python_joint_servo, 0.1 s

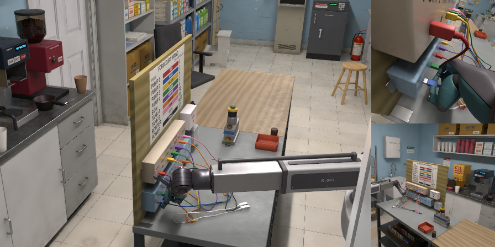R joints -19 88 217 -39 -80 125, 805 136 58, 44 7 -90, -2 -100 -9, 0, tips 16 36 104, 19 58 104, 7 32 70, -8 29 63, -17 31 56. Torso joints 628. Base. Camera 354 1509 1028, 24 -89 -40, -96 -27 2
arm.servo_j([-0.340, 1.531, 0.217, -0.684, -1.404, 2.177])
arm.gripper.move(0.000)
arm.move_thumb(0.016, 0.036, 0.104)
arm.move_index(0.019, 0.058, 0.104)
arm.move_middle(0.007, 0.032, 0.070)
arm.move_ring(-0.008, 0.029, 0.063)
arm.move_little(-0.017, 0.031, 0.056)
torso.move(0.628)
base.move(0.000, 0.000, 0.000)

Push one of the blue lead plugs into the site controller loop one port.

arm.servo_j([-0.341, 1.530, 0.218, -0.685, -1.391, 2.189])
arm.move_thumb(0.020, 0.057, 0.090)
arm.move_index(0.024, 0.039, 0.090)
arm.move_ring(-0.008, 0.029, 0.062)
arm.move_little(-0.017, 0.031, 0.057)
